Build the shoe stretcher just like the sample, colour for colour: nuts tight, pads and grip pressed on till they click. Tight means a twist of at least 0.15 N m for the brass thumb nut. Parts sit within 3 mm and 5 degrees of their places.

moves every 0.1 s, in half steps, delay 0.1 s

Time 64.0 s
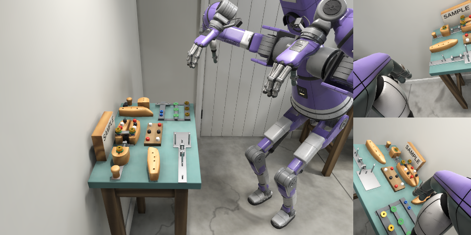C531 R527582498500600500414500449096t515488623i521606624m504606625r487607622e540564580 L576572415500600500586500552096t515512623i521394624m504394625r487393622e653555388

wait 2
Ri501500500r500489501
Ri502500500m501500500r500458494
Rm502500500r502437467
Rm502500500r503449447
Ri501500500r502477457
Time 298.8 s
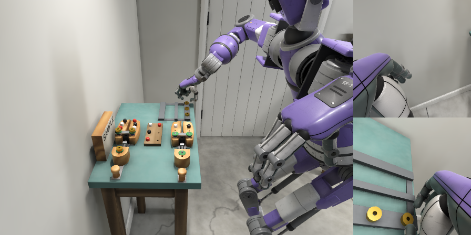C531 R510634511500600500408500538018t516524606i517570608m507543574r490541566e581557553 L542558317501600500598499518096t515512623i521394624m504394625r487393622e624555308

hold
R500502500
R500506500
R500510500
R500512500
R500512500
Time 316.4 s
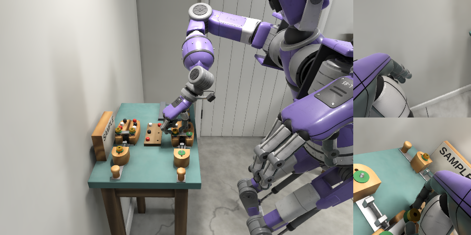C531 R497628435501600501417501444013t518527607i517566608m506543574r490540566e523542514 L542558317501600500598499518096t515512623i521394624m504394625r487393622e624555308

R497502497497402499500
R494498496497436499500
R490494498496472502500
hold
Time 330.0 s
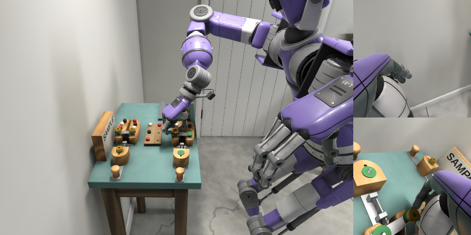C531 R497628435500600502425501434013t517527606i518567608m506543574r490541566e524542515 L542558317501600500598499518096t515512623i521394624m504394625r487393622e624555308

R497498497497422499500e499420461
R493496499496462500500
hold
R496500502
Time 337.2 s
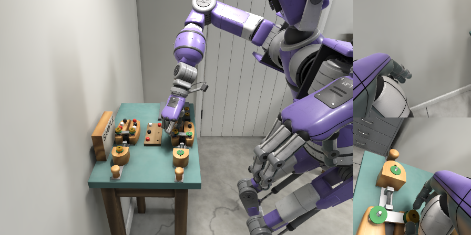C531 R497628435500600501453500412013t518527607i517567608m507544574r490540566e525532511 L542558317501600500598499518096t515512623i521394624m504394625r487393622e623555308

hold
R497500499
Rt500504500i500496500
Rt500505500i501495500
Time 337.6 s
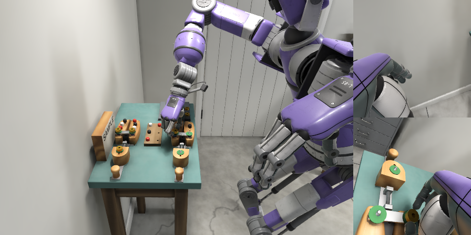C531 R496628435500600500453500412012t518528607i517566608m507544574r490540566e524532511 L542558317501600500598499518096t515512623i521394624m504394625r487393622e623555308

R500502500499502498500i501495500e502512510
Rt500498500i501495500e503520516 Le503496501
R500500500500504500500i501495500
R500500500500510500500t500504497i500495497r500500499
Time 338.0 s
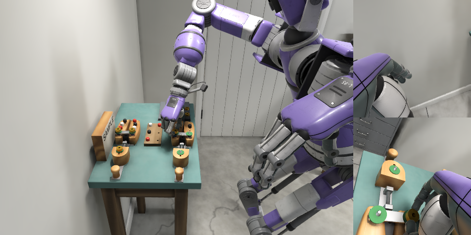C531 R496628435500600500451500413009t518528607i518561609m507544574r490540566e525535513 L542558317501600500598499518096t515512623i521394624m504394625r487393622e624555308

R503502501500520500500t501514494i502489493m500500497r500500497
R503502501500538500500t502521490i503483488
R503502501500562500500i504482488m500500497r500500497e502560521
R502502499500588500500t503520490i503480488m500500497r500500497
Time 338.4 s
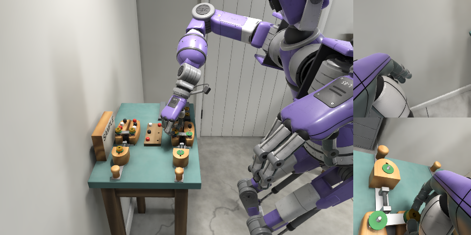C531 R497628435501600500429501430005t516532605i519560607m507544571r490540563e526545518 L542558317501600500598499518096t515512623i521394624m504394625r487393622e624555308

R502502499501604502500m500500497r500500497
R502502499501612502500m500500497r500500497e461542434
R501504497501612502500m500500497r500500497e455526408
R499506498501610502500
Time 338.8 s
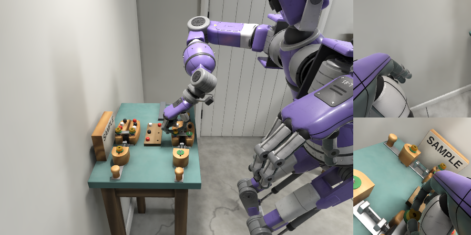C531 R497628435501600499400501500004t516532606i519559607m507544567r490540559e519554507 L542558317501600500598499518096t515512623i521394624m504394625r487393622e624555308

R499506498503612501500t505520489i503481488m500500497r500501498e467536401
R501506497502610499500e473506399
R499504498502614499500e478482396
R499504498502614499500t505519489i504481489m500501498r500501499e486478410
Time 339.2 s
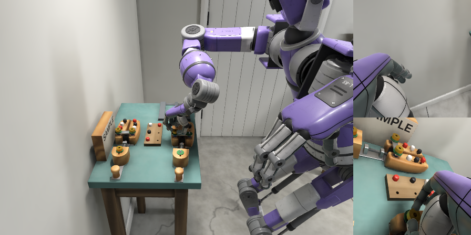C531 R497629435500600499431501573004t516532606i518559607m507544564r490541557e513556487 L542558317501600500598499518096t515512623i521394624m504394625r487393622e624555308

R499504498502614499500e492482425
R499504498502612499500e497490441
R499504498501612497500r499501499e499496457
R497504499499612498500
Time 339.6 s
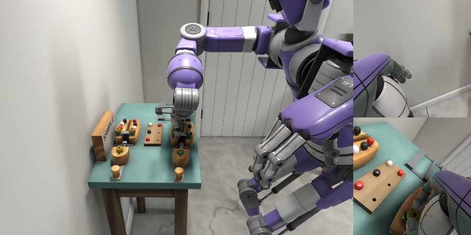C531 R498629435500600500507500600005t518532606i518560607m507545563r490542557e512553475 L542558317501600500598499518096t515512623i521394624m504394625r487393622e624555308

R497504499500612500500
R497504499500614500500
R498504501499606498500
R498504501499582498500
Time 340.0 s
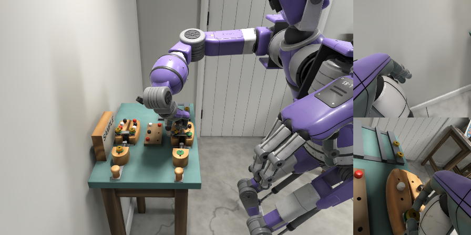C531 R498628434499600500576500565005t517532606i518560607m507545563r489543556e512559476 L542558317501600500598499518096t515512623i521394624m504394625r487393622e624555308

R498504501499562498500
R498504501500550500500e502502521
R498504501500548500500
R498504501500548500500
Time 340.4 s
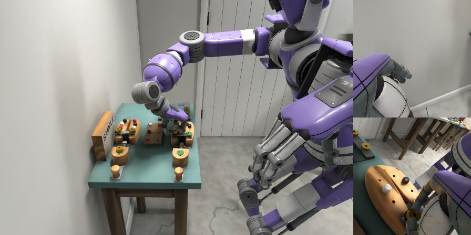C531 R498629434500600501596500529005t517533606i518560607m507545563r489543556e513560480 L542558317501600500598499518096t515512623i521394624m504394625r487393622e624555308

R498504501498548501500
R500504500498548501500
R500504500500544500500
R500504500499534498500
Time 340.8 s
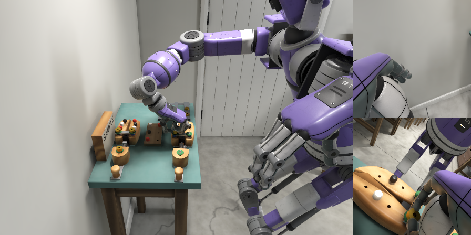C531 R497629434500600501600500497005t516533606i518560607m507545563r489543556e513561487 L542558317501600500598499518096t515512623i521394624m504394625r487393622e624555308

R500504500498524501500
R500504500498518501500
R500504500500516500500
R500504500500516500500
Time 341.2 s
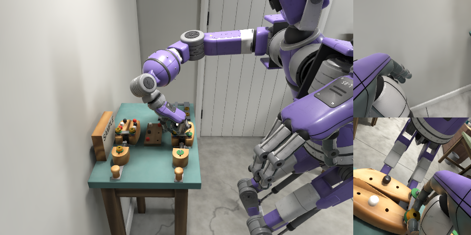C531 R497629434500600501598500482005t516533606i518560607m507545563r489543556e514562490 L542558317501600500598499518096t515512623i521394624m504394625r487393622e624555308

R500504500498520501500
R500504500498532501500
R500504500500540500500
R500504500500534500500
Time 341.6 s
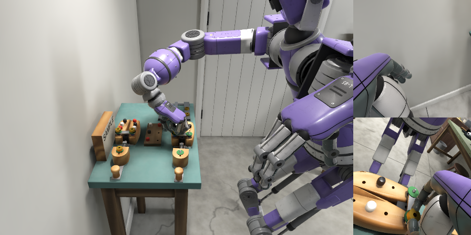C531 R497629434500600501593500462005t515533606i518560607m507545563r489543556e515562495 L542558317501600500598499518096t515512623i521394624m504394625r487393622e624555308

R500504500498522501500
R500504500498518501500
R500504500500518500500
R499504498500518500500
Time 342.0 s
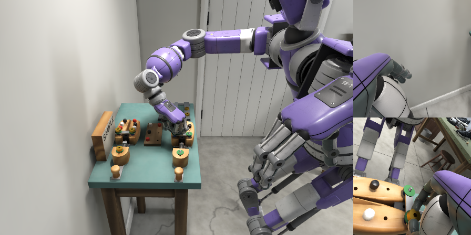C531 R497629434500600500586500450005t514533606i518560607m507545563r489543556e516562499 L542558317501600500598499518096t515512623i521394624m504394625r487393622e624555308

R499504498500518500500
R500504500500516500500
R500504500500516500500
R499504498498518501500
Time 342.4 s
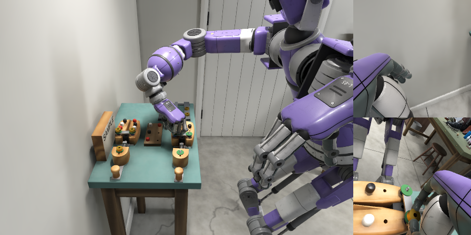C531 R497629434501600500580500441005t514533606i518560607m507545563r489543556e517562501 L542558317501600500598499518096t515512623i521394624m504394625r487393622e624555308

R499504498498518501500t508519488i504481489
R500504500500518500500
R499504498500522500500
R500504500500532500500
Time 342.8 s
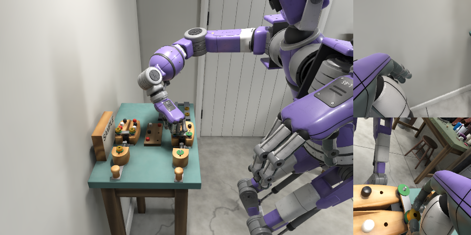C531 R497629434501600500572500431005t514533606i519560607m507545563r489543556e519562505 L542558317501600500598499518096t515512623i521394624m504394625r487393622e624555308

R500504500501544502500
R500504500501550502500
R499504498498544501500
R499504498498526501500
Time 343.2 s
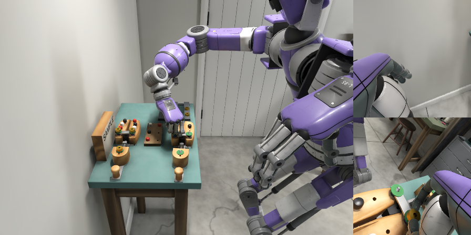C531 R497629435500600500548500412005t514533606i519560607m507545563r489543556e522561512 L542558317501600500598499518096t515512623i521394624m504394625r487393622e624555308

hold
R499504498500504500500
R500500500500500500500
hold
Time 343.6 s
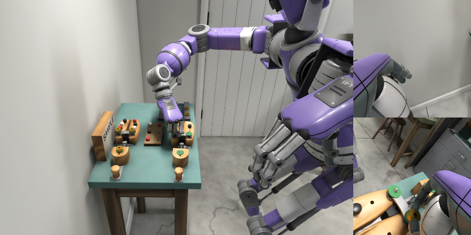C531 R497628435500600500545500411004t514533606i519560608m507545563r489543556e522561513 L542558317501600500598499518096t515512623i521394624m504394625r487393622e624555308

Rt510520488
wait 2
Rt506513494i501488494
Rt501502499i500497499
Rt500499500i501500500
Rt501498500i501501500
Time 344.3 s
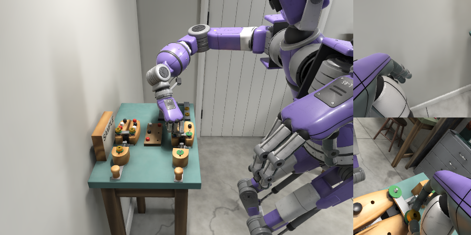C531 R497628435500600500545500411006t513532607i518561608m507545563r489543556e522560513 L542558317501600500598499518096t515512623i521394624m504394625r487393622e624555308

Ri500501500
Rt501497500i500502500
Rt501493500i499508499m500499503r500499503
Rt502491501i498509499m500499506r500499505
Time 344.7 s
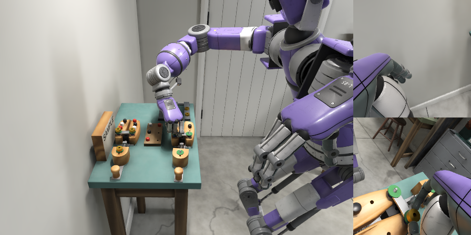C531 R497629434500600500545500410012t514528607i519565608m507545563r489543556e522560513 L542558317501600500598499518096t515512623i521394624m504394625r487393622e624555308

Rt503495500i498506500r500499505
Rt502500499i499501500m500500506r501499505
R500494500t502502499m500500506r501499505
R500480500500496500500
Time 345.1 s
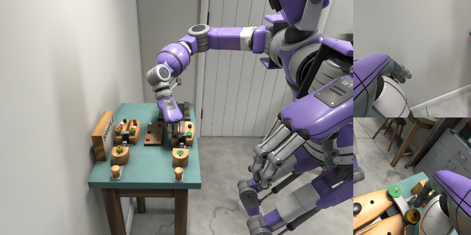C531 R497628435500600500544500410018t516524606i517570608m507544571r490541563e522560513 L542558317501600500598499518096t515512623i521394624m504394625r487393622e624555308

R500472506500486500500
R506482519500466500500r500499501
R508498529500448500500
R510504535500436500500m500500501
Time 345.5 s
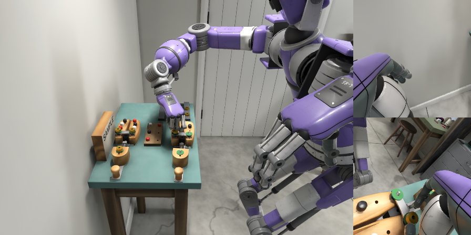C531 R498625438500600500564500423017t517525606i517570608m507544574r490540566e522560512 L542558317501600500598499518096t515512623i521394624m504394625r487393622e624555308

R511504537500432500500
R509504537502430499500
R510506539502430499500
R512506538502432499500
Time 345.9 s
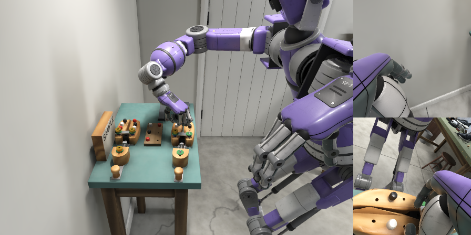C531 R500626446500600499593500464017t517525606i517570608m507544574r490540566e519561507 L542558317501600500598499518096t515512623i521394624m504394625r487393622e624555308

R510504539500430500500
R509502537500430500500
R510504539503430501500
R512506538503432501500e498484494
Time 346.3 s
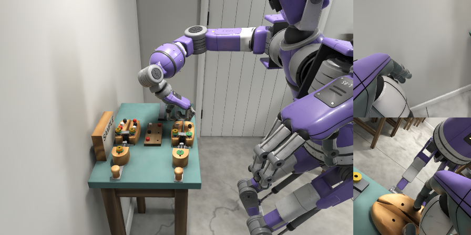C531 R502626455500600499599500514017t517525606i517570608m507544574r490540566e518560504 L542558317501600500598499518096t515512623i521394624m504394625r487393622e624555308

R512504538502430499500e496482495
R509504537500430500500e497470499
R510504539500430500500e500468504
R510502539501430502500e505480513
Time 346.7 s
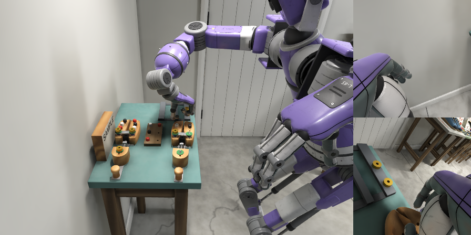C531 R505627463500600499578501562017t517524606i517570608m507544574r490540566e518554505 L542558317501600500598499518096t515512623i521394624m504394625r487393622e624555308

R512506538503432501500e509496520
R512504538500432500500
R512504538500432500500
R509502537500432500500
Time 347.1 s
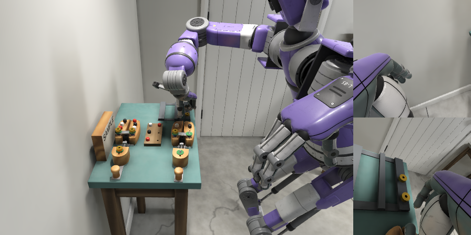C531 R507628471500600499538501592017t517524606i517570608m507544574r490540566e520552510 L542558317501600500598499518096t515512623i521394624m504394625r487393622e624555308

R512504538502432499500
R512504538503432501500
R511506537501434502500e527482539
R508506536500436500500
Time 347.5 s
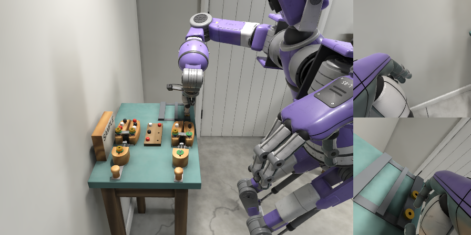C531 R509629479500600500488500599017t517524606i517570608m507544574r490540566e526549518 L542558317501600500598499518096t515512623i521394624m504394625r487393622e624555308

R508510529500448500500
R507526517500470500500
R503528507500486500500
R499518503
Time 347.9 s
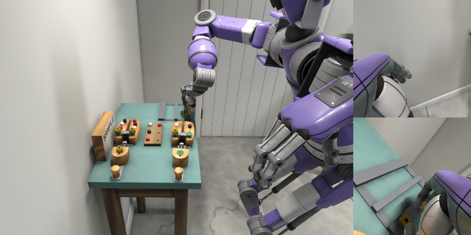C531 R511633483500600500462500593017t517524606i517570608m507544574r490540566e529550524 L542558317501600500598499518096t515512623i521394624m504394625r487393622e624554308

hold
R500500500
hold
R500502500
R500506500
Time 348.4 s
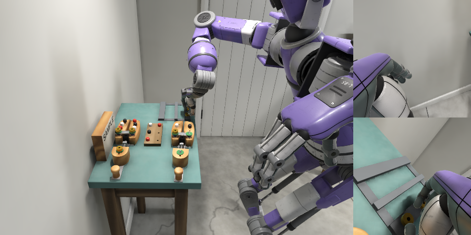C531 R511634484500600500462500593017t517524606i517570608m507544574r490540566e529550524 L542558317501600500598499518096t515512623i521394624m504394625r487393622e624554308

R500508500
R500510500
R500512500
R500512500
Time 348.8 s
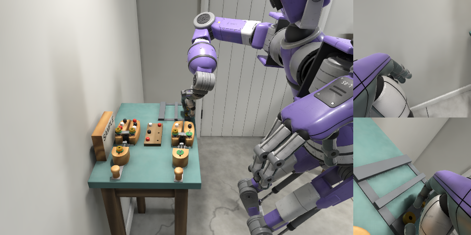C531 R510636484500600500463500593017t517524606i517570608m507544574r490540566e529551523 L542558317501600500598499518096t515512623i521394624m504394625r487393622e624554308

R500510500
R500510500
R500510500
hold
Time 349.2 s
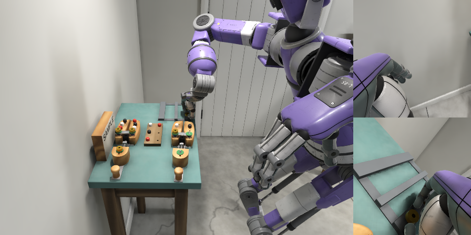C531 R510639484500600500463500593017t517524606i517570608m507544574r490540566e529553523 L542558317501600500598499518096t515512623i521394624m504394625r487393622e624554308

hold
hold
Rt500504500i500496500
Ri501495500
Rt501504500i501495500
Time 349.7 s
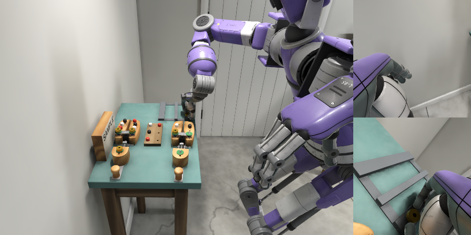C531 R510639484500600500463500593013t517527606i517567608m507544574r490540566e528553523 L542558317501600500598499518096t515512623i521394624m504394625r487393622e624554308

Ri501495500
Rt500502500i500495500
Rt500502500i500495500
Rt500503500i500498500
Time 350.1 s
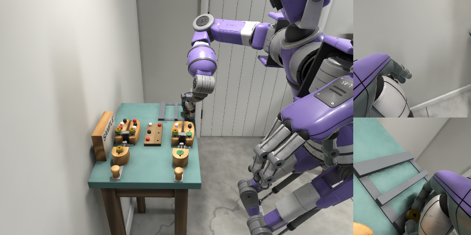C531 R510639484500600500463500593008t518530606i518561608m507544574r490540566e528553523 L542558317501600500598499518096t515512623i521394624m504394625r487393622e624554308

Rt500500499i500499499
Rt500502498i501497498m500500498r500501498
Rt500504498i501494497m500500497r500500497
R500494500m500500497r500500497
R500478500t501505499i501493498m500500497r500500497
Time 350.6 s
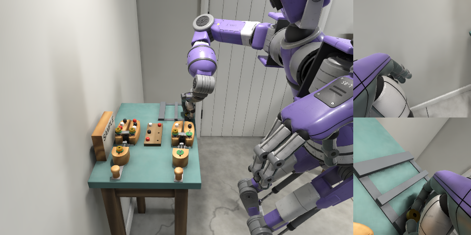C531 R510639484500600500463500593007t518531606i518561607m507544572r490540564e529553523 L542558317501600500598499518096t515512623i521394624m504394625r487393622e624554308

R500462494500494500500m500500497r500500497
R499452481500478500500t500505498m500500497r500500497
R499454466500462500500m500500497r500500497
R500472452500446500500
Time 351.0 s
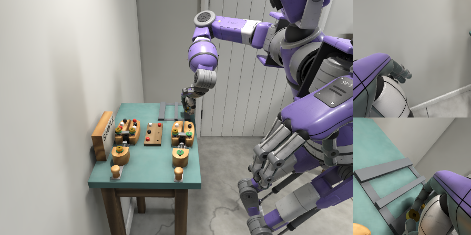C531 R510630481500600500453500588006t518531606i518561608m507544569r490540560e529547523 L542558317501600500598499518096t515512623i521394624m504394625r487393622e624554308

R500486444500434500500i501493496m500500497r500501498e489476485
R499492442500430500500e491480484
R499492440500430500500m500500497r500501498e496492491
R498492438498430501500e503504501
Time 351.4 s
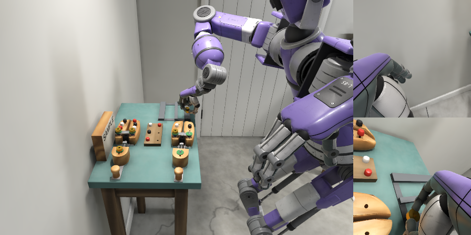C531 R510627469500600500417500556006t518531606i518561608m507544565r490541558e527544520 L542558317501600500598499518096t515512623i521394624m504394625r487393622e624554308

R499494440498432501500
R500494439498430501500m500501498r499501499e505498507
R500492439498430501500e510506513
R499492440497430499500e516518522
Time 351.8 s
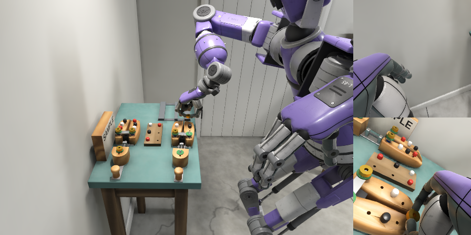C531 R510626456500600501400500508006t518531606i518561608m507545563r490542556e528544521 L542558317501600500598499518096t515512623i521394624m504394625r487393622e624554308

R498492442497430499500e514512518
R497492441497430499500e510512513
R497492441498432501500e502500506
R498492444498436501500e496486495
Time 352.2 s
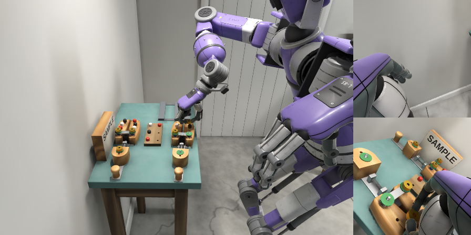C531 R510624443500600500409500459006t518531606i518561608m507545562r489542556e529546523 L542558317501600500598499518096t515512623i521394624m504394625r487393622e624554308

R498496453498446501500e494496492
R498506468499462498500e494510492
R499512483499480498500e496516495
R499508492497492499500e499512498
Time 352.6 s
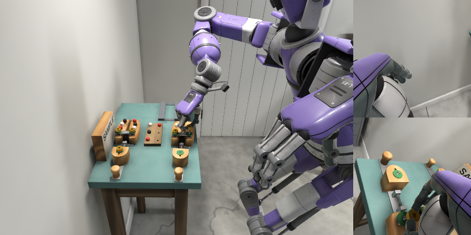C531 R510624435500600501429501430006t518531606i518561608m507545562r489542556e528546521 L542558317501600500598499518096t515512623i521394624m504394625r487393622e624554308

R499502498e502502504
hold
hold
hold
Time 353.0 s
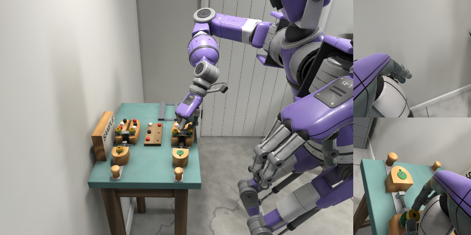C531 R510625434500600500430500429006t518531606i518561608m507545562r489542556e528546521 L542558317501600500598499518096t515512623i521394624m504394625r487393622e624554308

R501504502
R501506502
R501508502
R500508500
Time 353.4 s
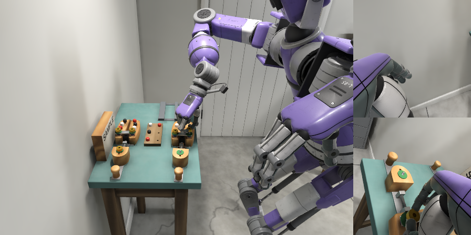C531 R510626434500600500430500429006t518531606i518561608m507545562r489542556e528547521 L542558317501600500598499518096t515512623i521394624m504394625r487393622e624554308

R500508500
R500508500
hold
hold
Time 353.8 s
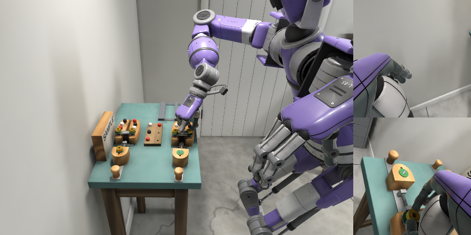C531 R510627434500600500430500429006t518531606i518561608m507545562r489542556e528548521 L542558317501600500598499518096t515512623i521394624m504394625r487393622e624554308

hold
R500500500500510500500
R500500500500526500500t501508496i502491496m500500501
R500500500500548500500t501509495i502489495r500501500
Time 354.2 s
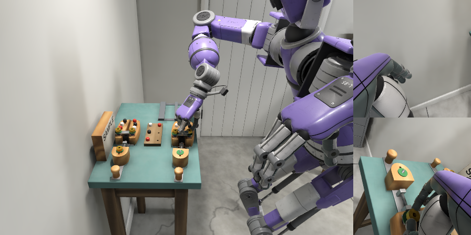C531 R510627434500600500424500435006t518532606i518561608m507545562r489542556e527550521 L542558317501600500598499518096t515512623i521394624m504394625r487393622e624554308

R502500499502566499500
R502500499502580499500t501509495e464534441
R502500499501586502500
R502500499501590502500
